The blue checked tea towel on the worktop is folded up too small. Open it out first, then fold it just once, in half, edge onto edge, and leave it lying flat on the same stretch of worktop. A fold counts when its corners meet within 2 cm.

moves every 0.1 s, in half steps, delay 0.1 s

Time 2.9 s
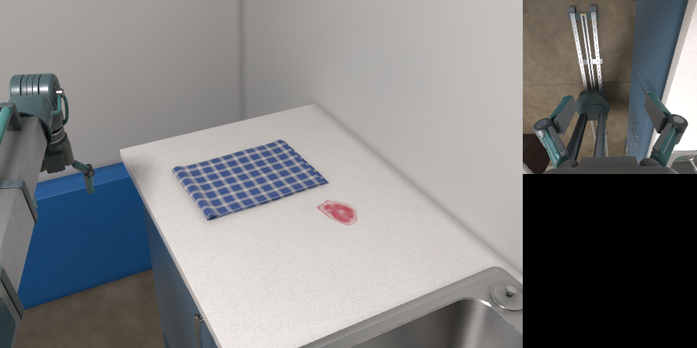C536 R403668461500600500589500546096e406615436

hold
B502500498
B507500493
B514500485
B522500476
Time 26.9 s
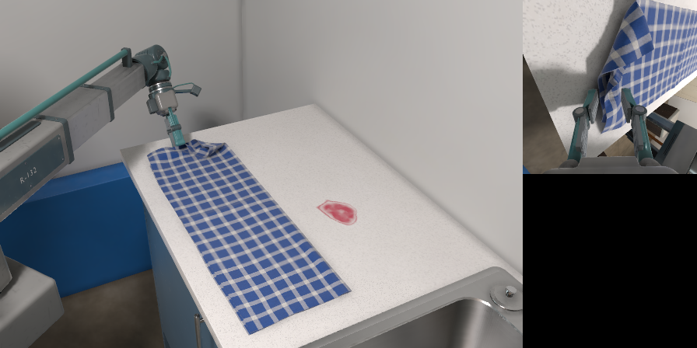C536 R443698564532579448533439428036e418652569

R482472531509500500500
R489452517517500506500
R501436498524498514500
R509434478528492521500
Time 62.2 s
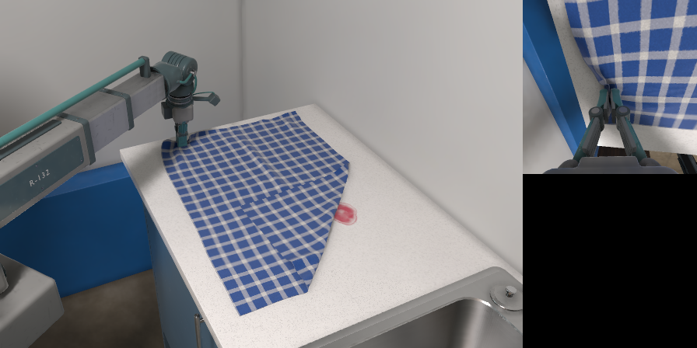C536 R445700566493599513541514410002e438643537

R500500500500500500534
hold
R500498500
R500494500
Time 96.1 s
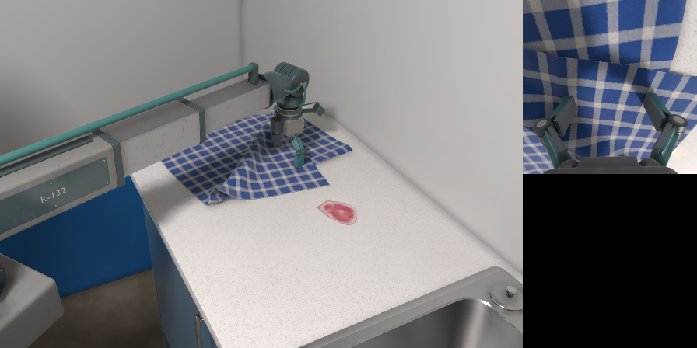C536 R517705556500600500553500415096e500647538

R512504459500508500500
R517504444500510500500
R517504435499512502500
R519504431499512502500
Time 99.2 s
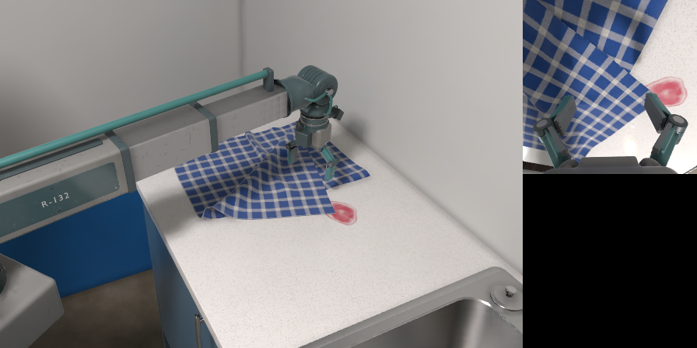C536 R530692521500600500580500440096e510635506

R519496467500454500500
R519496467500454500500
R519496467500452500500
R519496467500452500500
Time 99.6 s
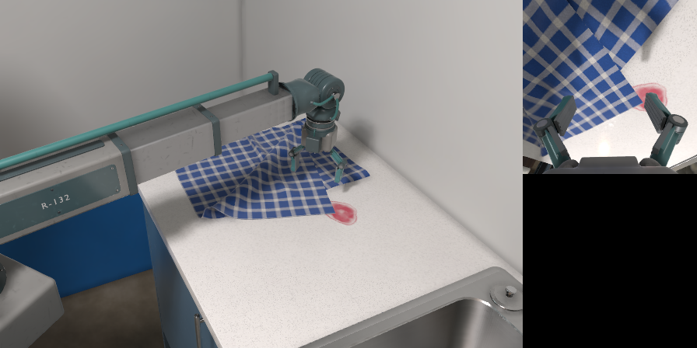C536 R533691515500600500593500463096e513635501

R520496465500452500500
R519496467500454500500
R518496469500456500500
R517496471498458499500
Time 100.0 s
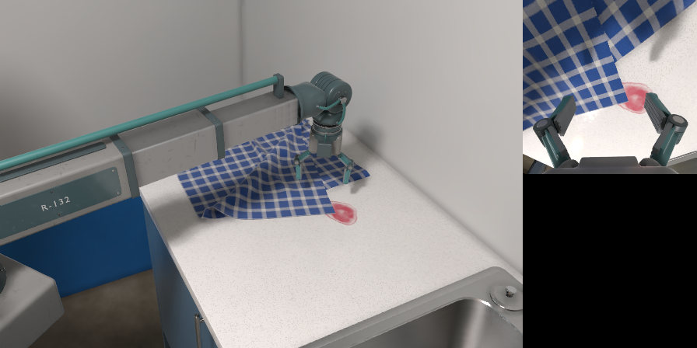C536 R536690510500600500599500489096e516634496

R516496472498464499500
R511496479500470500500
R508498484500478500500
hold
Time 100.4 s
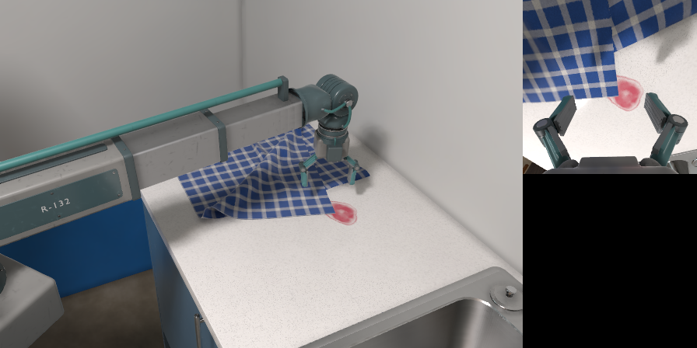C536 R539690505500600500599500510096e518634492

hold
hold
hold
R500514496499498502460
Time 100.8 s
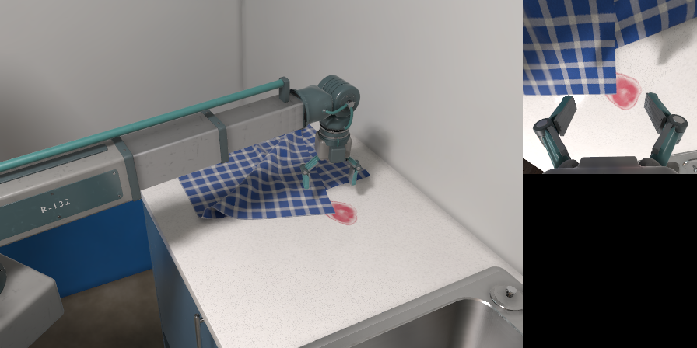C536 R539690504500600500599500516096e518634491

R500528491499496502460
R500544487500496504460
R501550485500496504500
R502546487500496504460
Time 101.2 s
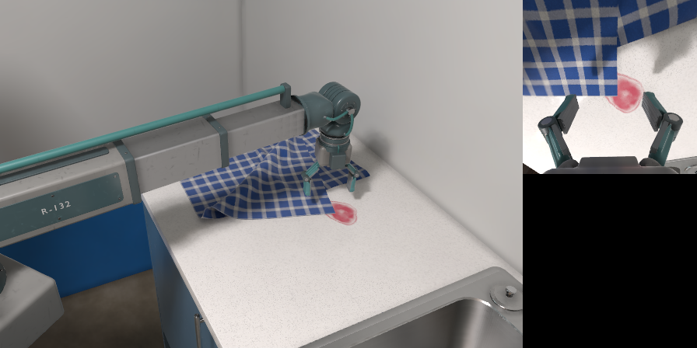C536 R539694503499600500598501518086e519637490

R500538491499496502460
R500530496499498502472
R499526497
hold
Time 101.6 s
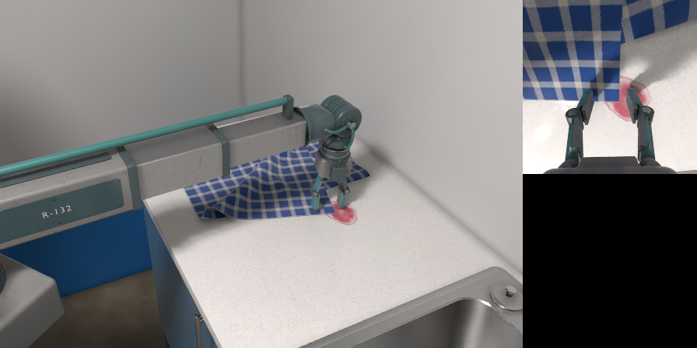C536 R539700501497600499598503520044e520643489

hold
R500502500
R500502500
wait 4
R492502498499500502479
R484502496500500504500
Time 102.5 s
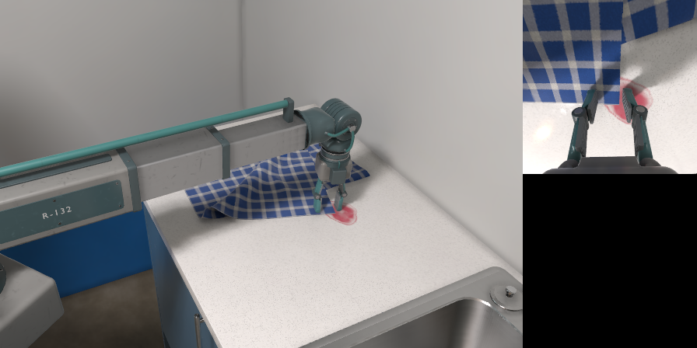C536 R539702501497600499598503519038e520644489

R481502497
hold
hold
R498502499499500502500
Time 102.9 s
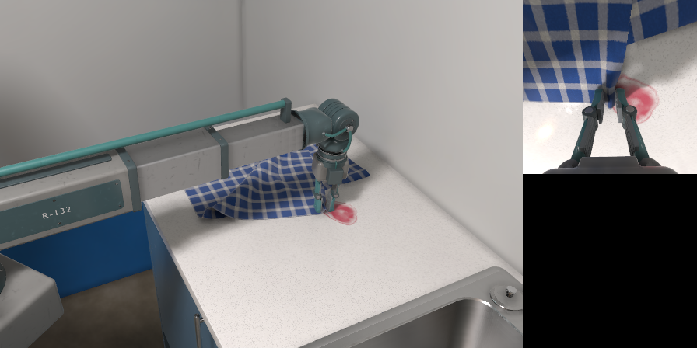C536 R537702501495600499598505520017e519644489

hold
R500502500
hold
hold
R494504499500500500492
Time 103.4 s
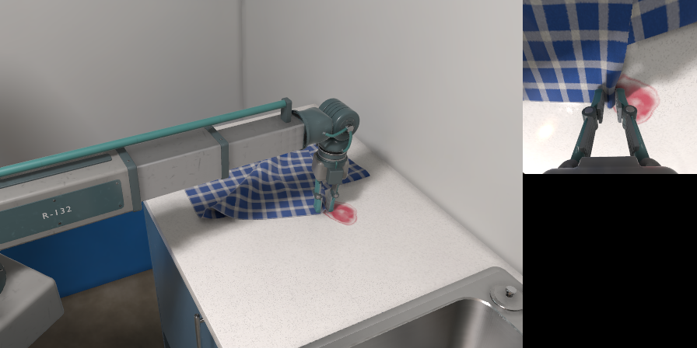C536 R537702501495600499598506520017e519644489

R490504497500500500492
R487504498500500500492
R492504498
R494504499500500500495
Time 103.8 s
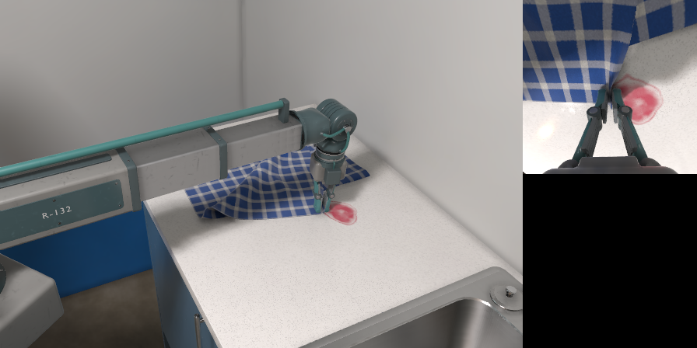C536 R536702500495600499598506520007e518644488

R496500498
R494488499501500494500
R492472498501500489500
R487456498502500487500
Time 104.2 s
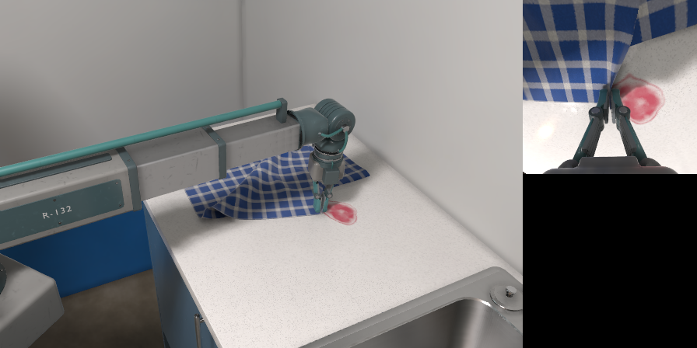C536 R535701500496600499598504520002e516644488

R486448497
R490460497
hold
hold
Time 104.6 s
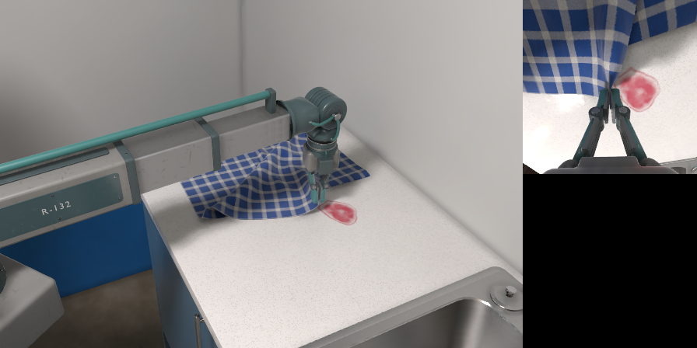C536 R533694500501600500598499520002e511638487

R500498500
hold
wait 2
R496486512500508500500
R490472524500516500500
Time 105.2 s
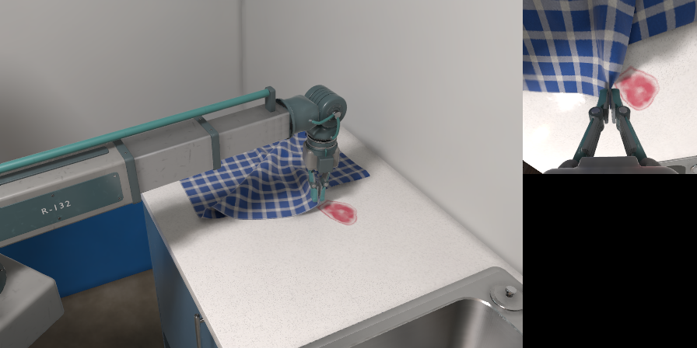C536 R533693500500600500598500520002e511637487

R480450539500526500500
R470436550500532500500
R457420559502536501500
R444410562502534501500
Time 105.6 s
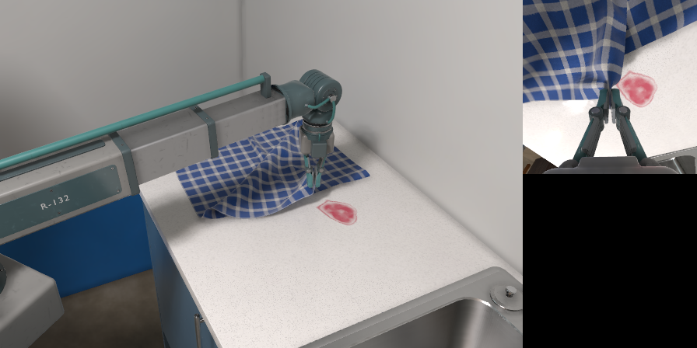C536 R530685506501600500600499506002e509631492

R434408565502534501500
R426410563500532500500
R419416567500532500500
R412424568499532502500
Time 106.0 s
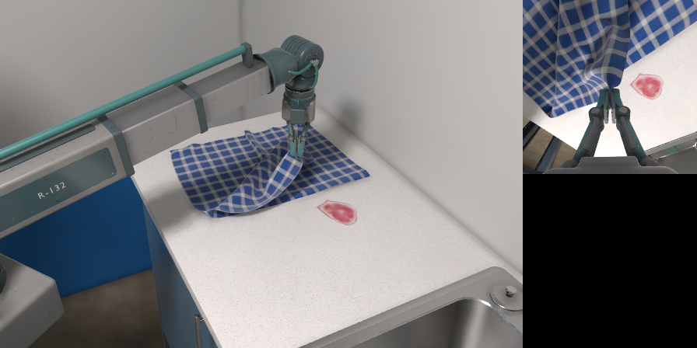C536 R519671516501600500599499487002e501619500

R407436570499534502500
R401446571500534500500
R395458570500534500500
R391468570502534501500
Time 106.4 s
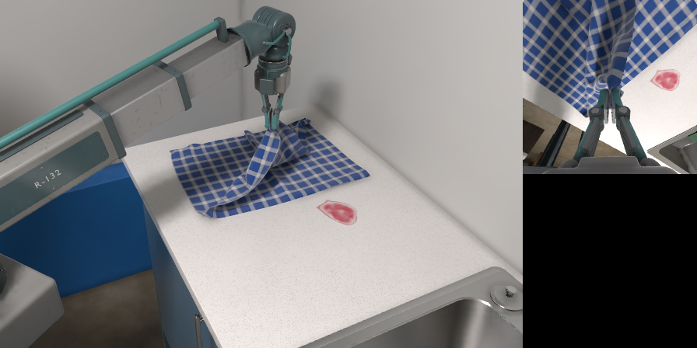C536 R504660528501600499595499468002e488609510

R387482569502534501500
R387498569502534501500
R385512568500534500500
R385524563499534502500
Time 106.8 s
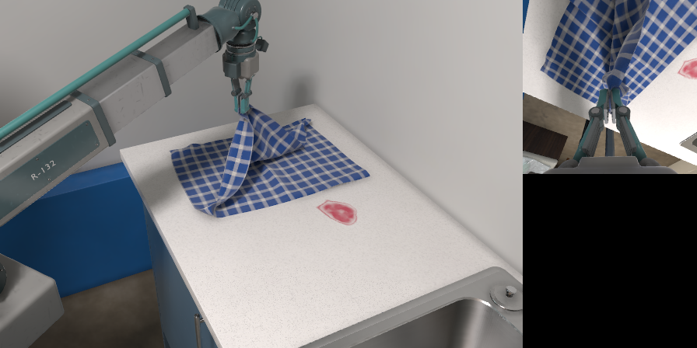C536 R486657539501600500587499451002e472606519

R387540560501536503500
R391554553502536501500
R396568546502536501500
R401578542500536500500
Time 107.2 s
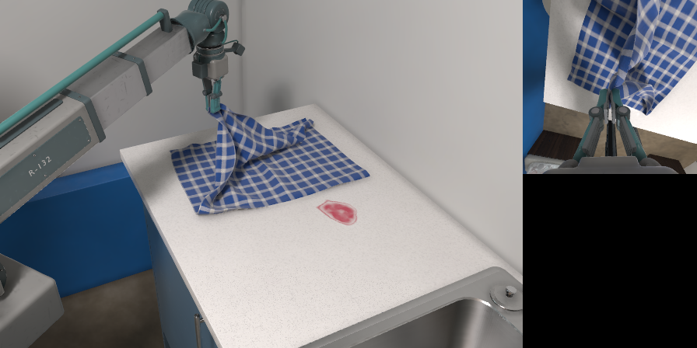C536 R468664549500600500576500435002e456611527

R409588535500536500500
R419594528500536500500
R432588515502536501500
R449576503502538501500
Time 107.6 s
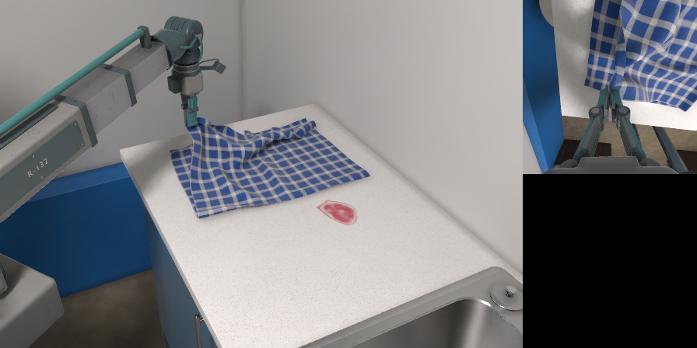C536 R453678554501600499561499421002e442622532

R465556494502536501500
R478540491500530500500
R487524494500520500500
hold
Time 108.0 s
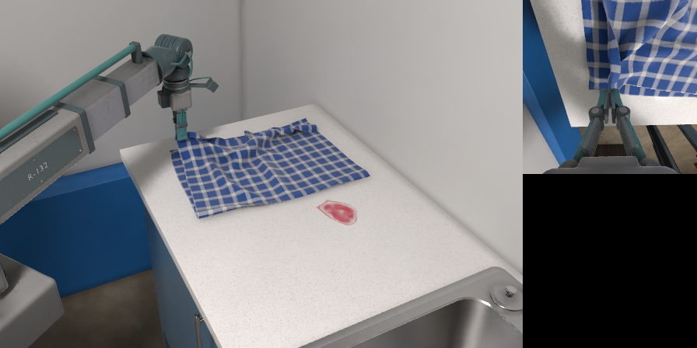C536 R447687554500600500545500411002e436631531

hold
hold
hold
R491514504500502500500
R484530510500504500500
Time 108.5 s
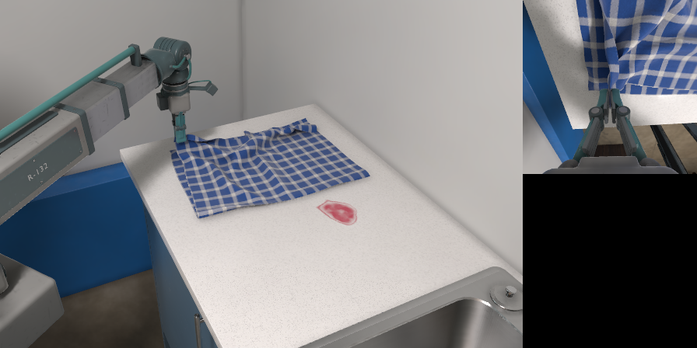C536 R447688553500600500543500409002e436633531

R479544514500506500500
R481548515
R486546511
R490540506
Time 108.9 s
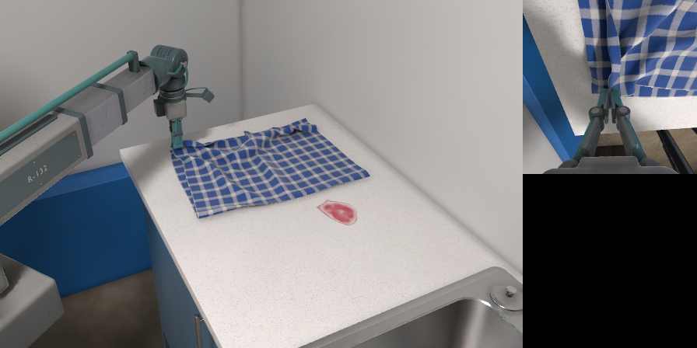C536 R444695556500600500540500408002e433638533

R494536504
R497532501
R500524500
R500512500
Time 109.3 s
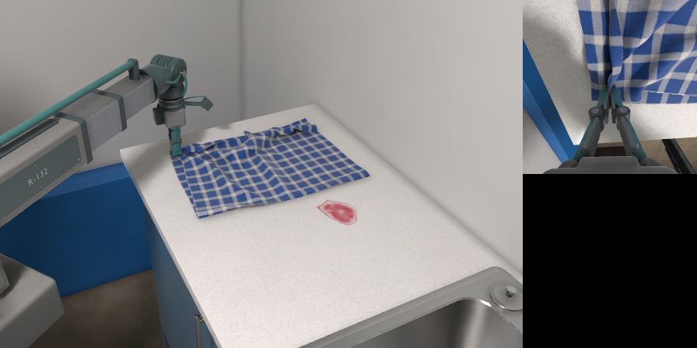C536 R443701556500600500540500408002e432643533

hold
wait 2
R489504495500498500500
R477504488500496500500
R467504481500494500500
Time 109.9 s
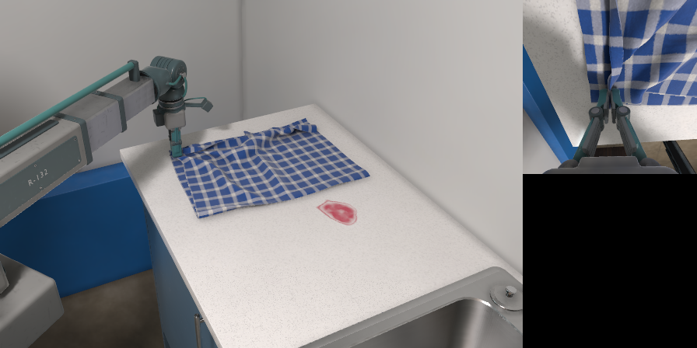C536 R442701556500600500540500408002e432644533

R463502479500492500500
R463502479499492502500
R467502481499492502500
R476502486
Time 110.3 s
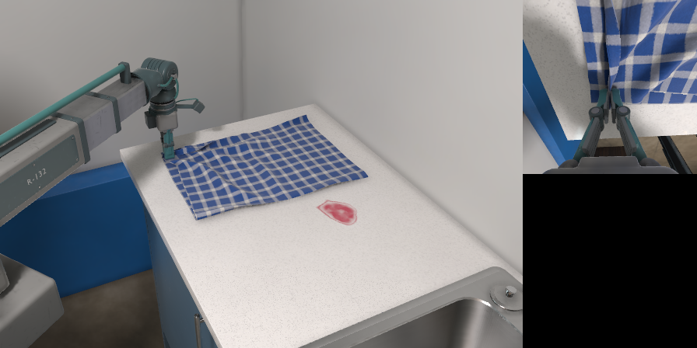C536 R437701553501600500544500410002e427644530

hold
hold
hold
hold
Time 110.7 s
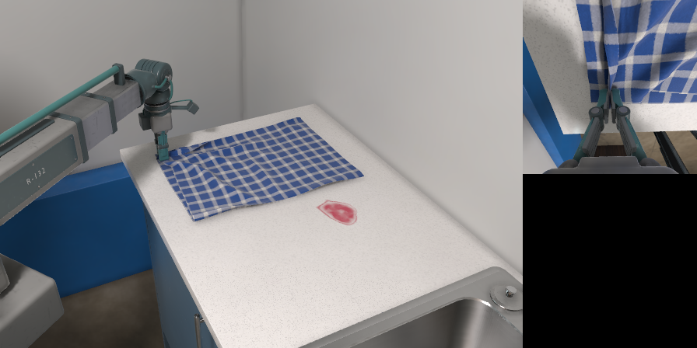C536 R434701551500600500546500411002e425644529

R500498500
R500492500
hold
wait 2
R500498500
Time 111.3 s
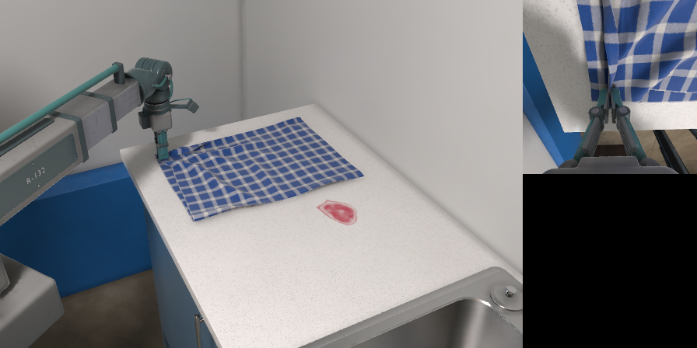C536 R434700551500600500546500411002e425643529

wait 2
R500498500500500500533
hold
R500496500
R500494500
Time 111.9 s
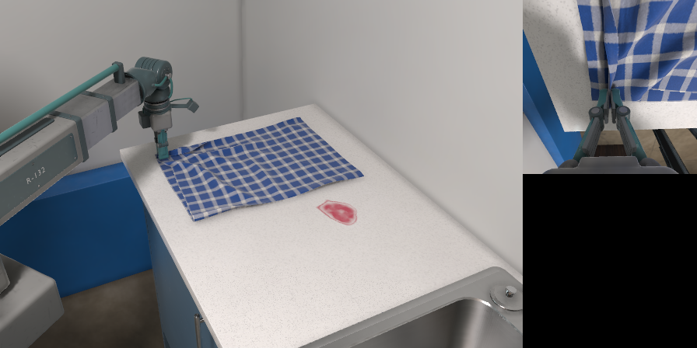C536 R434700551500600500546500411005e425643529

R500488500
R500478500
R501456498
R505436494
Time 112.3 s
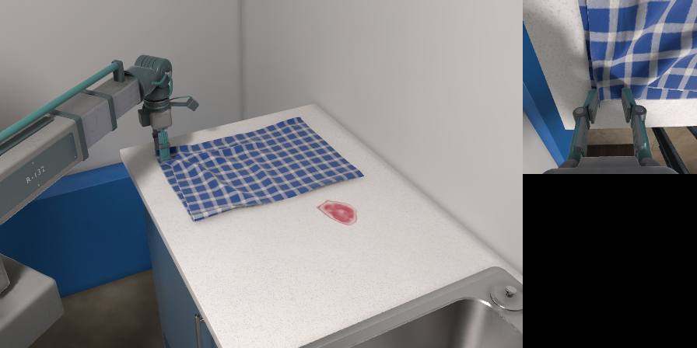C536 R434698551500600499546500411036e425641529

R524426479
R547426461
R561438450
R564450447
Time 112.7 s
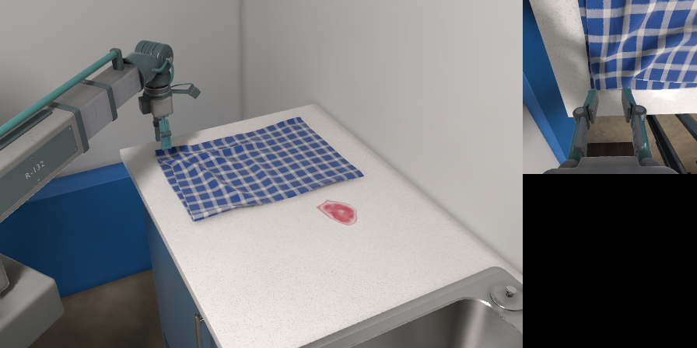C536 R437688549500600500546500411036e427632526

R553464457
R539474466
R524484479
hold
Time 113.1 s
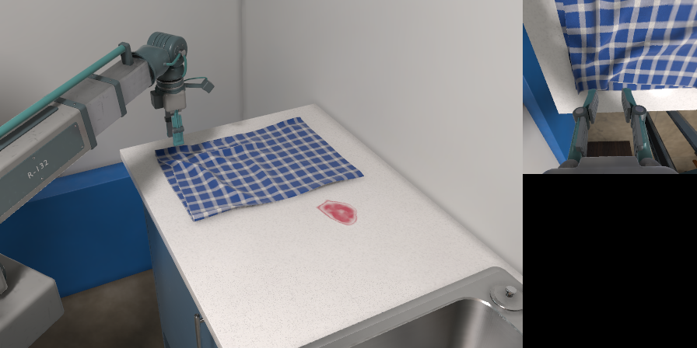C536 R446681541500600500546500411036e435626519

hold
hold
hold
R514496512500500500540
R531490522500500500540
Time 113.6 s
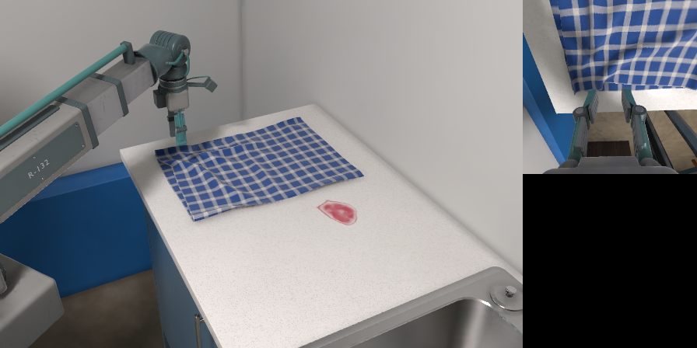C536 R448679540500600500546500411036e436625518

R552480539500500500540
R569474550500500500540
R581468561500500500540
R591464568500500500528
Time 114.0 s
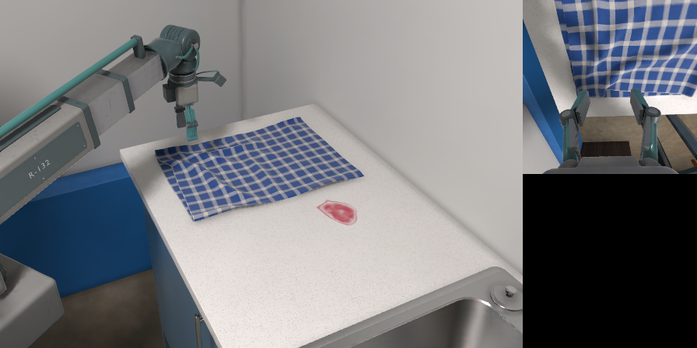C536 R455677545500600500546500411068e442623524

R598462572
R600462573
R598462572
R598462572
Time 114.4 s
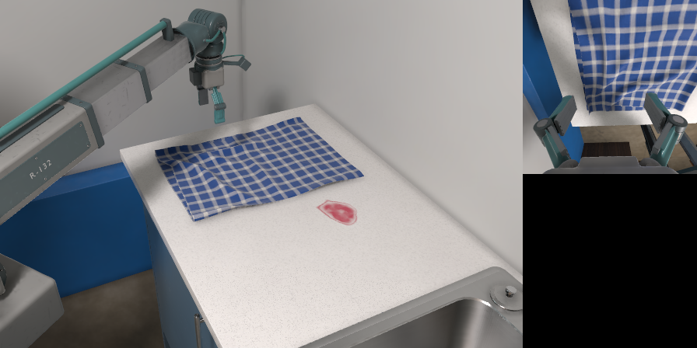C536 R470671556500600499546500411096e457618535

R598462572
R596462571
R590464565
R582468559
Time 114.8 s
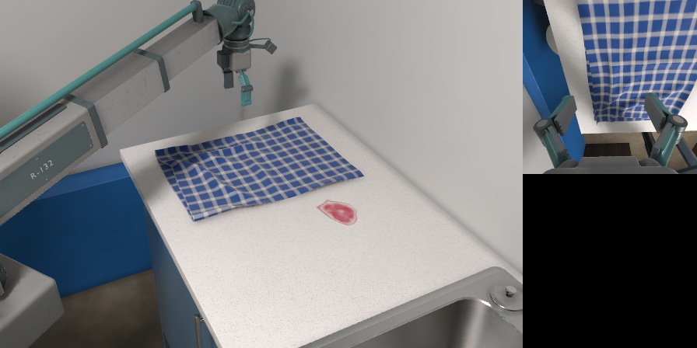C536 R486665568500600499546500411096e472612548

R563474548
R547480535
R528488521
hold
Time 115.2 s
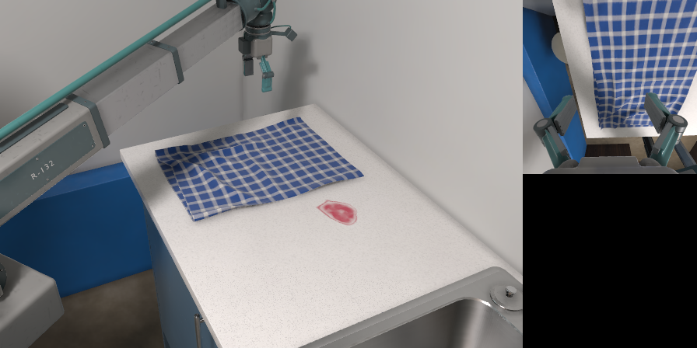C536 R497660576500600499546500411096e483608557

hold
hold
hold
hold
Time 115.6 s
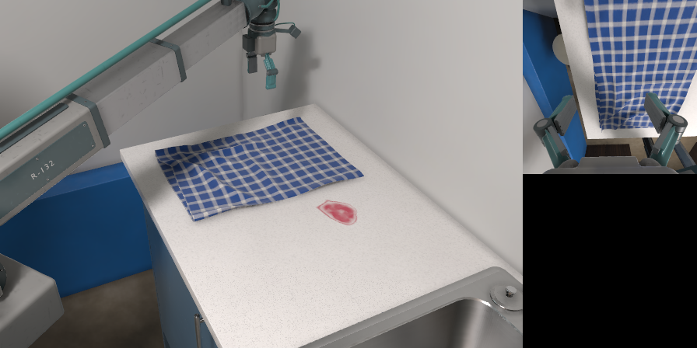C536 R499659577500600499546500411096e485607558

hold
hold
hold
hold
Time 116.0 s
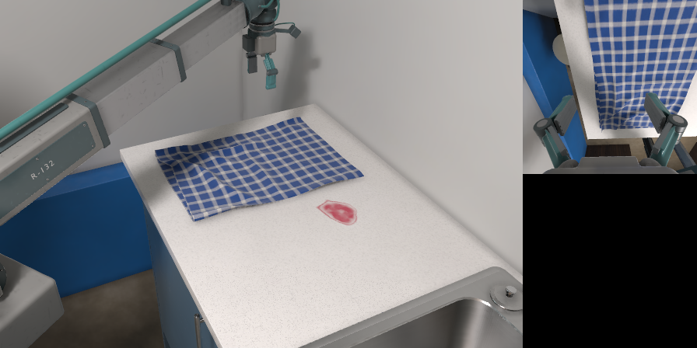C536 R499659577500600500546500411096e485607558

hold
hold
hold
hold
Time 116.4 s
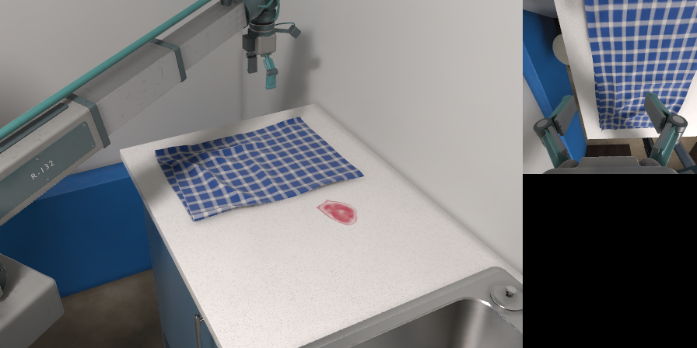C536 R499659577500600500546500411096e485607558

done
